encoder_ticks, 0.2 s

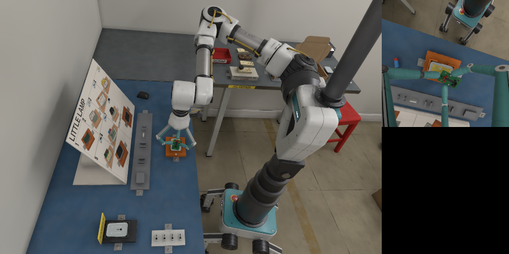R joints 106 28 -107 127 90 -74 8, 452 0 32, 0 1 -100, 0 100 1, 30, tips 0 -20 166, 20 10 167, -20 10 167. Torso joints 292. Base. Camera 393 627 864, 1 -67 -74, -98 -15 12
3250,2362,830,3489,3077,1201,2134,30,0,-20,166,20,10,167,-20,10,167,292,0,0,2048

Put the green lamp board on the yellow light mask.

3242,2393,814,3493,3061,1199,1972,16,0,-21,166,15,9,165,-15,9,165,292,0,0,2048
